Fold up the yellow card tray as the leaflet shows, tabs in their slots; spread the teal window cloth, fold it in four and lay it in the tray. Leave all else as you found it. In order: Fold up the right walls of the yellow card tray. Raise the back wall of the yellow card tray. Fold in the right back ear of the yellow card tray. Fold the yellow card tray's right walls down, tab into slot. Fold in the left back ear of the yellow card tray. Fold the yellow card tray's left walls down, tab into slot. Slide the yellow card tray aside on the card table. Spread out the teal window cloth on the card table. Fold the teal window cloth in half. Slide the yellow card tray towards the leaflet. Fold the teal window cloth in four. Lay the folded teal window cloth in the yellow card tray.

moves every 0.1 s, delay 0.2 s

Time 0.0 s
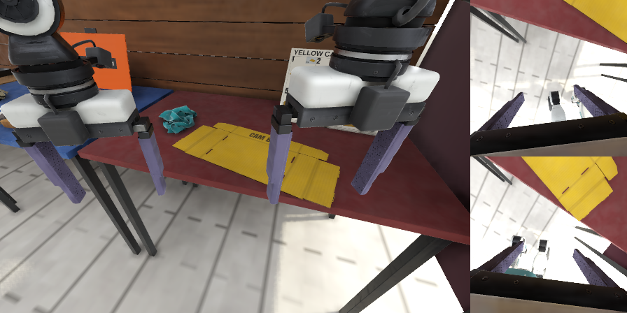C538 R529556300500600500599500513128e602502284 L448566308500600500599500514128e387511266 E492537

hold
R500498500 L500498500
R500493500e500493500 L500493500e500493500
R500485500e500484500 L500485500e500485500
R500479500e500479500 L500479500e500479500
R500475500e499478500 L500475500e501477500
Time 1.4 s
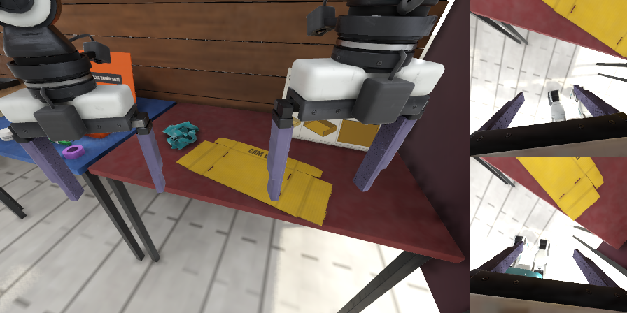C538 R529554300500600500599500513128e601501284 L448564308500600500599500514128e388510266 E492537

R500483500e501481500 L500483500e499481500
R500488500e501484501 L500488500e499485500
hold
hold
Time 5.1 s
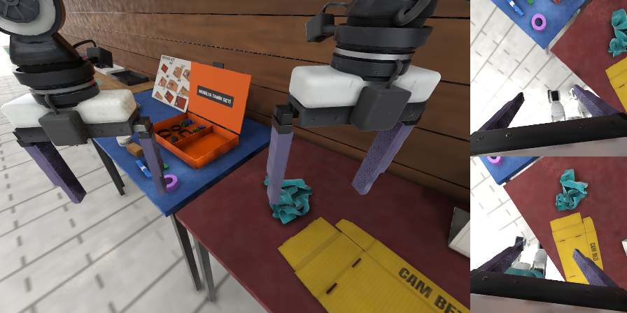C538 R530556300500600500599500513128e602502284 L448566308500600500599500514128e388511266 E492537

L501500500 B500500428
R501500500 B500500425
R501500499 B500500422
B500500420
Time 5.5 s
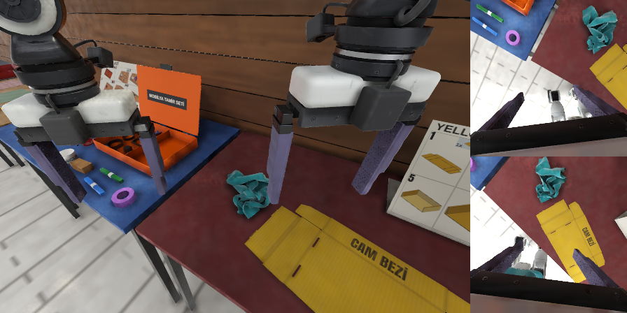C538 R530556300500600500599500513128e602502284 L448566308500600500599500514128e388511266 E492537

B500500419
B500500419
B500500419
B500500420
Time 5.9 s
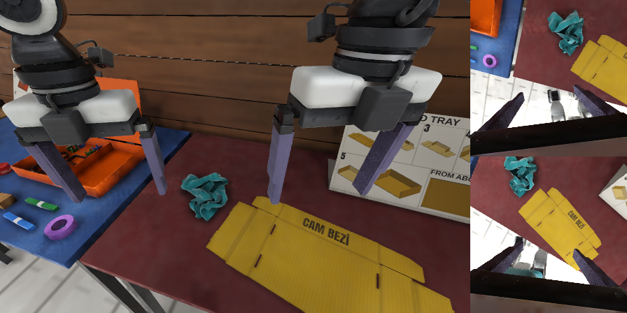C538 R530556300500600500599500513128e602502284 L448566308500600500599500514128e388511266 E492537

B500500422
B500500425
B500500429
B500500433
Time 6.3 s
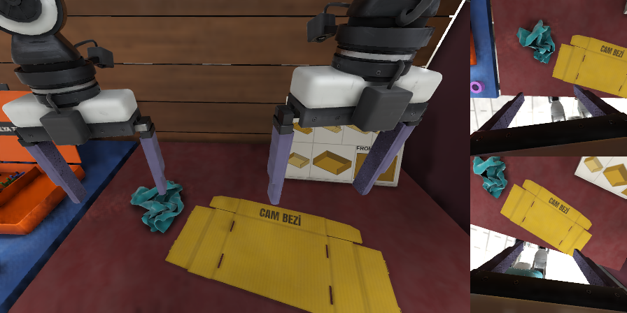C538 R530556300500600500599500513128e600502287 L448566308500600500599500514128e386511263 E492537

B500500438
B500500444
L499500500 B500500450
B500500456
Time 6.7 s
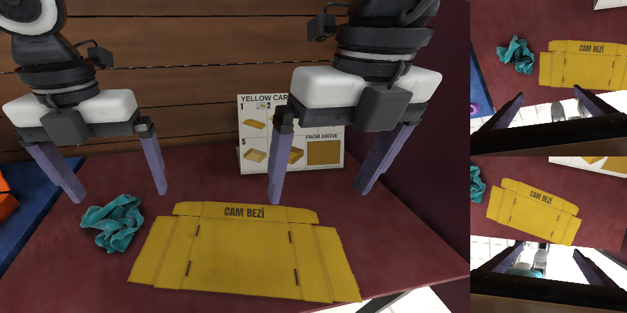C538 R530556300500600500599500513128e601502286 L448566308500600500599500514128e387511264 E492537

R499500500 B500500463
B500500471
B500500479
B500500487
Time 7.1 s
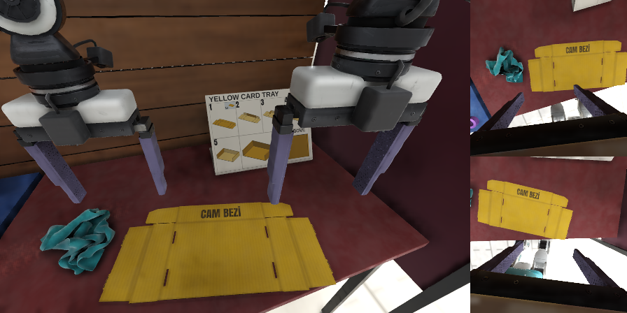C538 R530556300500600500599500513128e601502285 L448566308500600500599500514128e387511265 E492537

R499500501 L499500499 B500500494
hold
hold
hold
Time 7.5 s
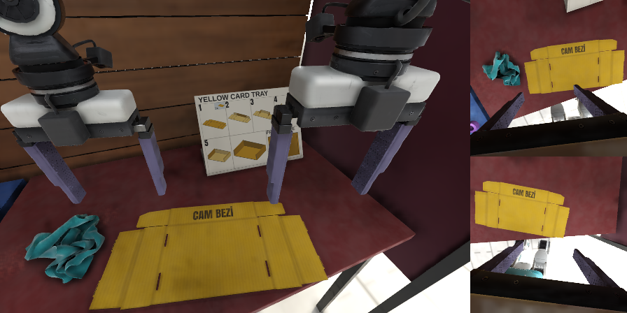C538 R529556301500600500599500513128e602502284 L448566308500600500599500514128e387511266 E492537

hold
E504506
E516523
E528542
E531547
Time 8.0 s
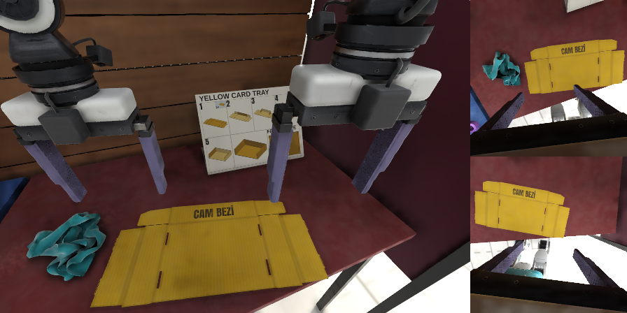C539 R531556300500600500599500511128e603501283 L450565309500600500599500512128e388511268 E494539

E522534
hold
hold
hold
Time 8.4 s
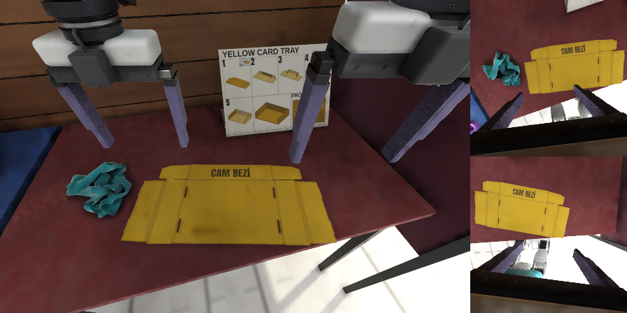C549 R538552298500600500600500501128e608498273 L458562316500600500600500501128e393507282 E500548

hold
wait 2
R485516505505500500500 L497508504500513500460
R469533510510501500500 L495517509499526499460
R463539512512501500500 L494520511499530499460
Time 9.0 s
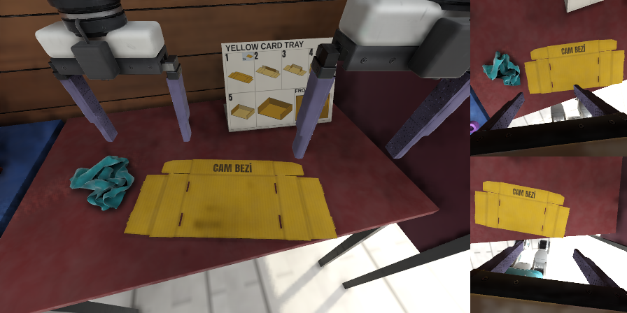C549 R536555299500600503600500500128e606498274 L458563317500600500600500493128e392508282 E500549

R463538512512500500500e471495520 L494520511500530499500
R464537511512500500500 L495519510500530499468
R464537512513501500500 L494519510500530499500
R463537512513500501500 L494520510500530499500e499510502
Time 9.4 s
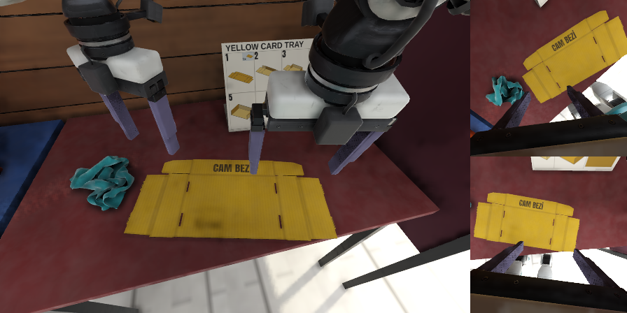C549 R520572304501598520600499499128e593497284 L456572321501600498586498449088e391516284 E500549

R463537511512500501500 L494519510500531500500
R464537511512500501500 L494518510500531500500
R464537512513500501500 L494519510500530499500
R464536512513501501500 L494520510499530499500
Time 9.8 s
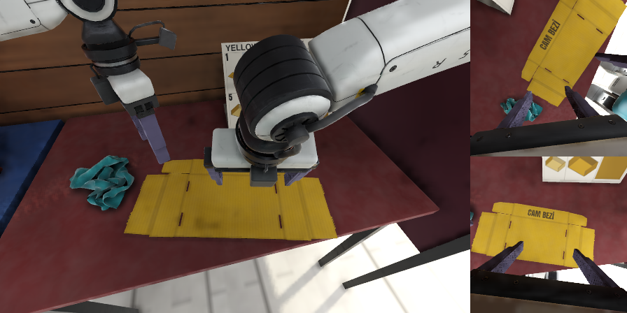C549 R504588309501593538600499498128e572498293 L453580326501600497553497415084e391521286 E500549

R466533511512501501500e444515508 L494518510500528499500
R479521507507500500500 L497511506500517500500
L499503501500506500500
R500500501501500501500
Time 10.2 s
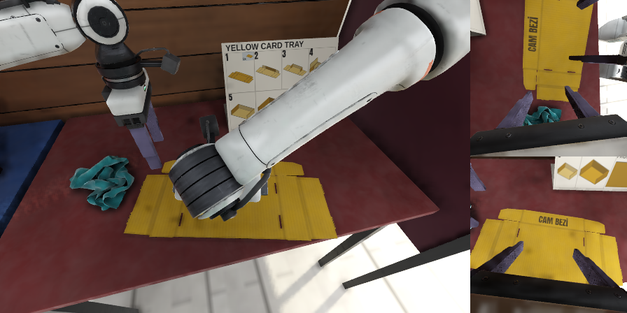C549 R491602313502586552600499497128e551504297 L451588329501600495518495402084e392525287 E500549

hold
hold
R500518501
R500537501500499500500
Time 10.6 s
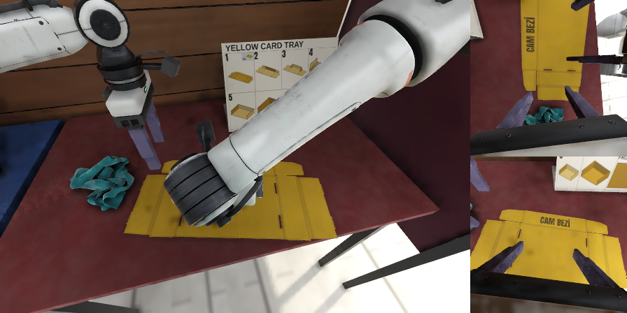C549 R491602313501585552600500497128e551504297 L451588329501600495517495402084e391525287 E500549

R500543500
R500538500
R500527499 L500500500
R500516499
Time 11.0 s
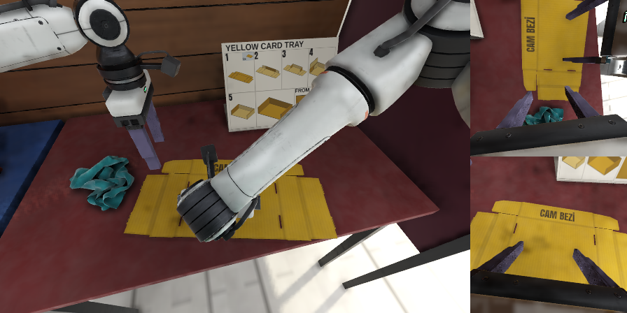C549 R491620313501585552600500498128e545515300 L451587329501600495517495402084e391525287 E500549

R500511500
R500509500
R500510500
hold
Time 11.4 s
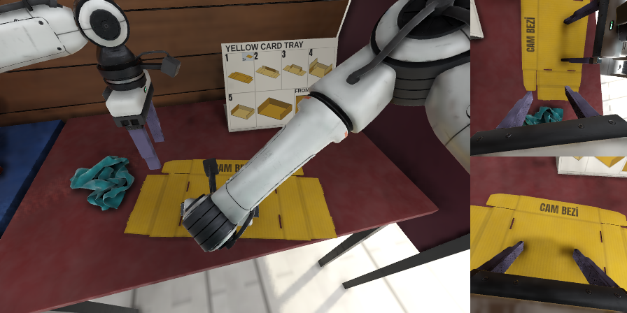C549 R491623314501585553600500498128e544518301 L451587330501600496517495402084e391526287 E500549

hold
hold
R503508502498494500500 L502501503
R506505503498490500500 L506502506
R507505503499491500500 L517505513
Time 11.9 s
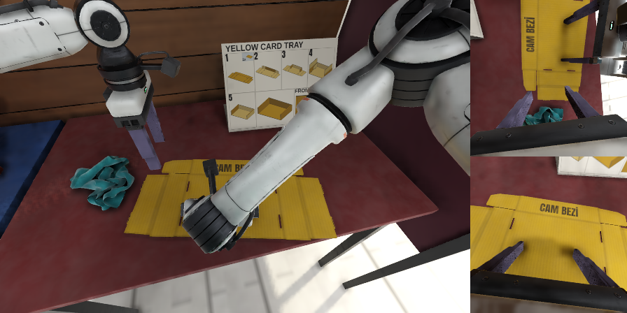C549 R491622314500585553600500501128e545518301 L451588330501600495517495402084e392526287 E500549

R505505501499494500500 L527507519e526499517
R504505500499496500500 L531508522e532499519
R504505501499497500500 L532507523
R504505501499497500500 L532508523
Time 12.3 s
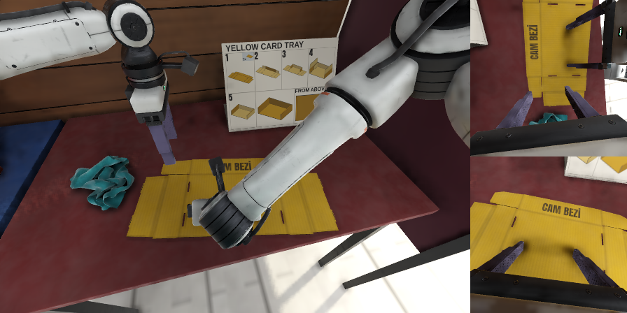C549 R492622314495585553600500510128e549516301 L461590337501600495517495402084e402526294 E500549

R504505502499497500500 L532508523
R504505502499497500500 L532509523
R504505502499497500500 L532509523
R504505501499497500500 L531508523
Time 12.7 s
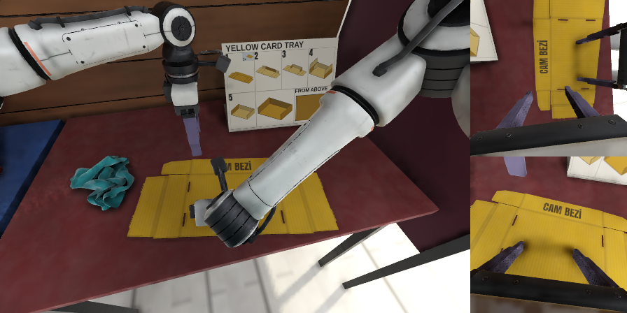C549 R493622315493585552599500513128e550516301 L475594347501600494517494402084e419528301 E500549

R504505501500497500500 L529509521
R504507501 L519517511
R503508501499498500500 L507525501e504507501
R503510501 L501529497e493509499
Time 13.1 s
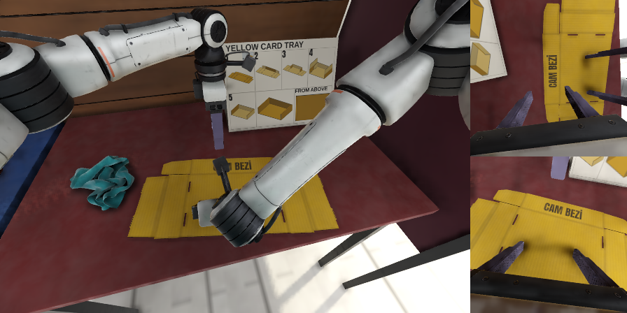C549 R493622315491584553599500516128e551515301 L487600354501600495517495402084e435532304 E500549

R503511501 L500526496
L500517498
hold
hold
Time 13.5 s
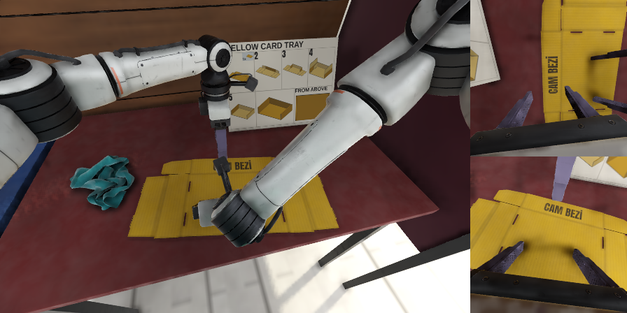C549 R494622315491584553599500517128e551515301 L487609353501600495517495402084e433535304 E500549

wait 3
L501501502
hold
L500502502
hold
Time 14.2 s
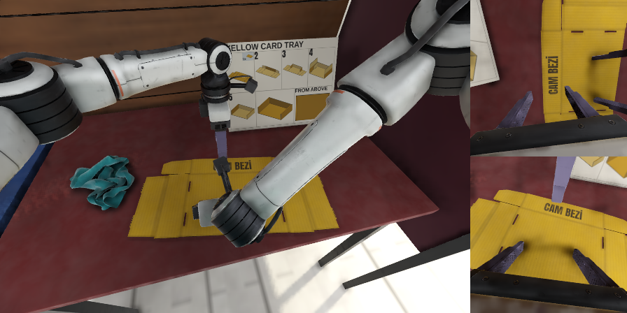C549 R493622315491584553599500517128e551515301 L488609353501600495517495402084e433535304 E500549

L500501501
L501504500500501500500
L506520498499507500500
L510537494498512500500
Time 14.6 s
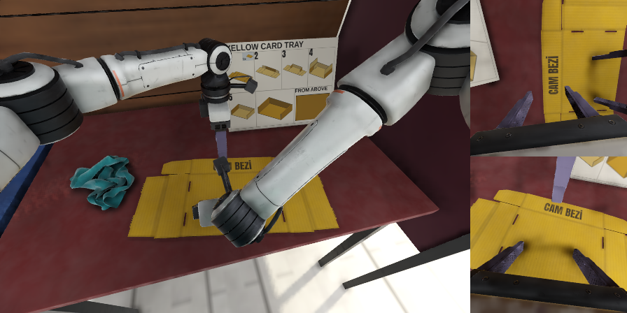C549 R493622315491584553599500517128e551515301 L488609353501600496517495402084e433536304 E500549

L508537493498509500500
L504528494499504500500
L501515496
L501505495
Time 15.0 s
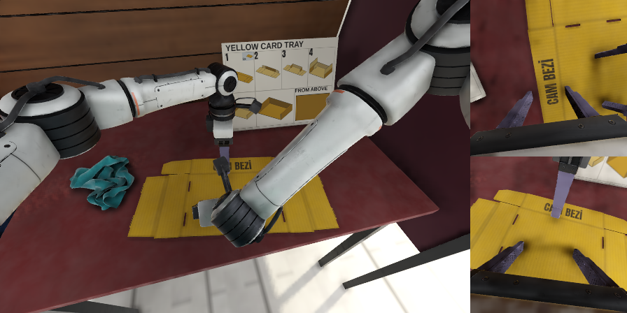C549 R493622315491584553599500517128e551515301 L491623350500600493504493400084e437544304 E500549

L501503490
L501503486
L500503488
L500502493e497498500
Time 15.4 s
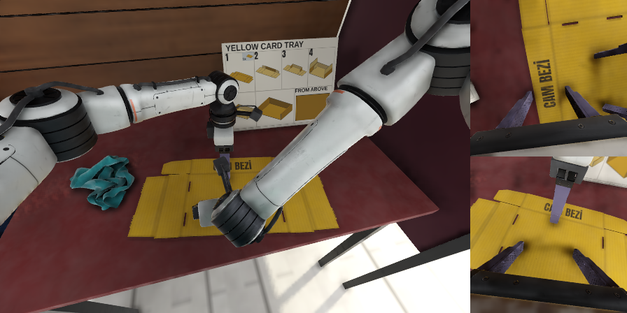C549 R493622315491584553599500517128e551515301 L491624346500600495504495400086e434544304 E500549

L500499493e499497500
R503511501 L500495493e499496500
L500490492e499494501
L501486490
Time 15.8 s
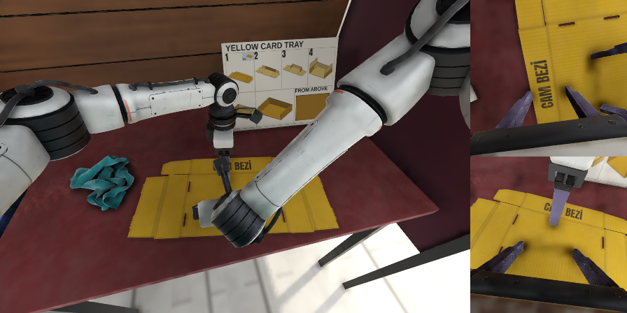C549 R493623315491585553599500517128e551516301 L491623346500600496504495400086e432543303 E500549

L501484487
L501484485497500500507
L501486483
L501489481
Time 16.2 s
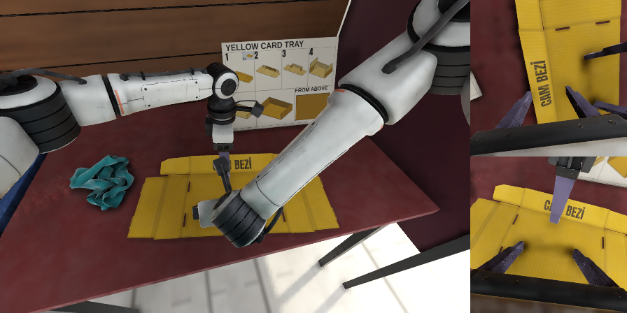C549 R493622315491585553598500517128e552515301 L491616344500600496505496400086e430538303 E500549

L501491478
L501492484
L501493484
L501495483
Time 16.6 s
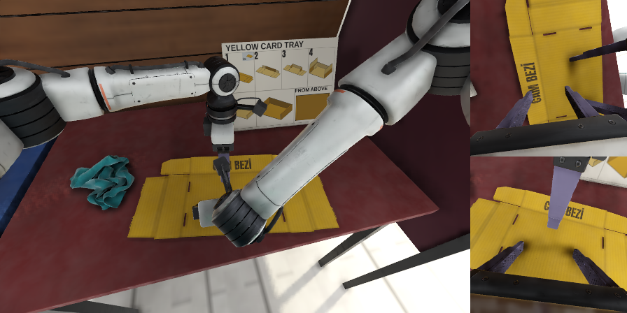C549 R493622315491584553598500517128e552515301 L491611336500600494504494400084e426536303 E500549

L501498482e494495499
L500499485e494496499
L500493497e500493500
L500486512e505494501
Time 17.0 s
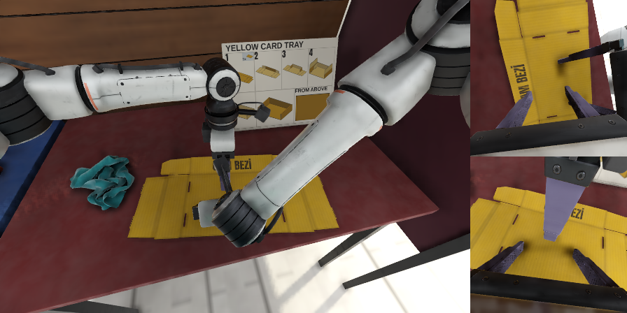C549 R493623315491584553598500517128e551516301 L492610328500600494504494400084e423535303 E500549

L499490529e512496502
L498500540
L499513539
L499523531
